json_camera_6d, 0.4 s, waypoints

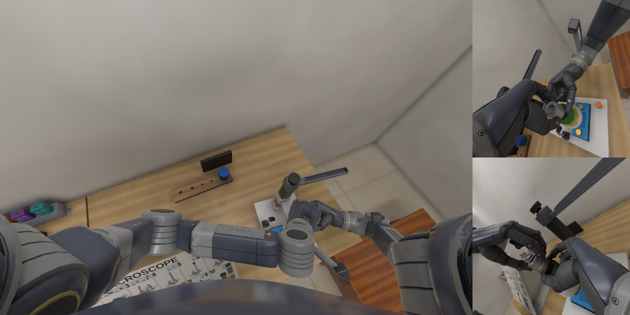R 200 207 659, -89 43 -16, -46 -79 41, 17, tips 19 24 124, 21 67 125, 6 45 63, -10 43 56, -22 41 51. L 192 195 622, -1 43 90, -59 73 -35, 30, tips 15 -24 124, 24 -68 126, 6 -69 125, -10 -41 58, -21 -41 52. Base. Head 0 60. Camera 854, 0 -49 -87
{"right": {"position": [0.200, 0.207, 0.659], "rotation": [-0.052, -0.440, -0.896, -0.455, -0.788, 0.414], "gripper": 0.017, "thumb": [0.019, 0.024, 0.124], "index": [0.021, 0.067, 0.125], "middle": [0.006, 0.045, 0.063], "ring": [-0.010, 0.043, 0.056], "little": [-0.022, 0.041, 0.051]}, "left": {"position": [0.192, 0.195, 0.622], "rotation": [0.809, 0.532, -0.250, -0.588, 0.728, -0.354], "gripper": 0.030, "thumb": [0.015, -0.024, 0.124], "index": [0.024, -0.068, 0.126], "middle": [0.006, -0.069, 0.125], "ring": [-0.010, -0.041, 0.058], "little": [-0.021, -0.041, 0.052]}, "base": [0.000, 0.000, 0.000], "head": [0.001, 1.052]}

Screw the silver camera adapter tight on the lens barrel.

{"right": {"position": [0.201, 0.206, 0.659], "rotation": [-0.050, -0.440, -0.896, -0.456, -0.789, 0.413], "gripper": 0.001, "thumb": [0.024, 0.056, 0.112], "index": [0.020, 0.038, 0.114], "middle": [0.006, 0.044, 0.063], "ring": [-0.011, 0.043, 0.055], "little": [-0.022, 0.041, 0.051]}, "left": {"position": [0.193, 0.195, 0.622], "rotation": [0.085, 0.899, -0.429, -0.996, 0.075, -0.039], "gripper": 0.015, "thumb": [0.016, -0.026, 0.124], "index": [0.023, -0.065, 0.125], "middle": [0.006, -0.067, 0.125], "ring": [-0.010, -0.042, 0.059], "little": [-0.022, -0.041, 0.054]}, "base": [0.000, 0.000, 0.000], "head": [0.002, 1.051]}
